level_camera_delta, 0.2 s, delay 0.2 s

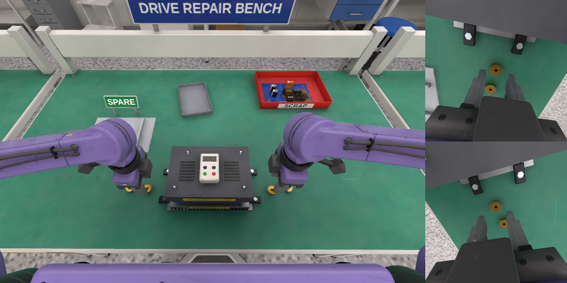R 180 494 206, 0 100 -1, 7 1 100, 36. L -197 514 211, 0 100 0, -1 0 -100, 36. Base. Head 0 56. Camera 572, 0 82 57, 100 0 0

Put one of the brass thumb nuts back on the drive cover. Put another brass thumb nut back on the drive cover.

R500520500501492499500 L500500500 B500500500 E500500
